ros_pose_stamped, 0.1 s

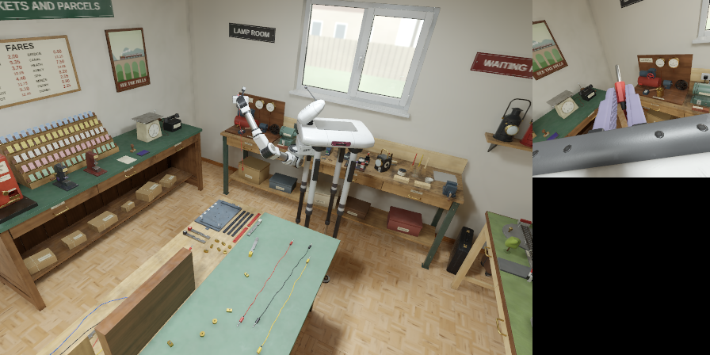R 697 -166 770, 18 -98 -8, -98 -18 0, 14. Base. Camera 566 2056 1431, -5 -85 -52, -100 2 6
pose: {position: {x: 0.6967, y: -0.1658, z: 0.7698}, orientation: {x: 0.564, y: -0.470, z: 0.521, w: 0.434}}
gripper: {position: 0.0136}
base: {forward: 0.0000, left: 0.0000, turn_left: 0.000}

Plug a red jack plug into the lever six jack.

pose: {position: {x: 0.6967, y: -0.1650, z: 0.7700}, orientation: {x: 0.564, y: -0.470, z: 0.522, w: 0.434}}
gripper: {position: 0.0000}
base: {forward: 0.0024, left: -0.0009, turn_left: 0.000}
